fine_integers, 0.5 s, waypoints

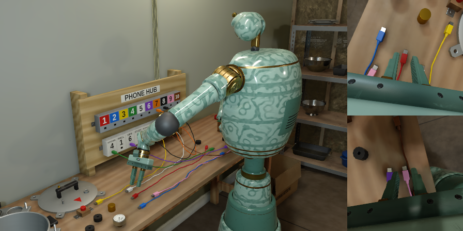R 241 -204 65, -3 -49 -87, -100 4 1, 26. L 321 514 72, -10 47 -87, 98 20 0, 26. Base. Camera -653 1362 818, 62 -72 -32, -76 -65 -2
24137,-20430,6537,18945,-19590,4819,2629,32057,51385,7167,-17188,-21017,-4426,2626,0,0,0

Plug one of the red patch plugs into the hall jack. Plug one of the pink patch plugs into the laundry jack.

24483,-20240,2061,18943,-19589,4820,2629,32337,51428,1821,-17566,-20447,-4731,2626,-3,3,2
